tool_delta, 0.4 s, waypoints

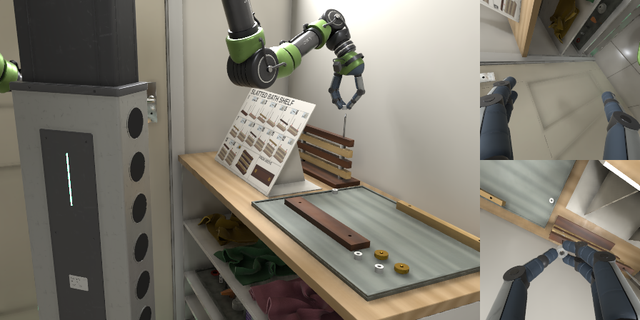R 321 214 1364, 0 100 0, -83 0 55, 6, tips 0 -12 145, 12 12 147, -12 11 146. L -411 409 1340, 34 64 69, -29 77 -58, 126, tips 0 75 145, 12 -74 147, -12 -74 147. Base. Camera 475, 0 28 96, 100 -2 0

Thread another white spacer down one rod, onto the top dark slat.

R477507494500500506494t500508497i500492497m500494498 Lt500500500i500500500m500500500 B500500500
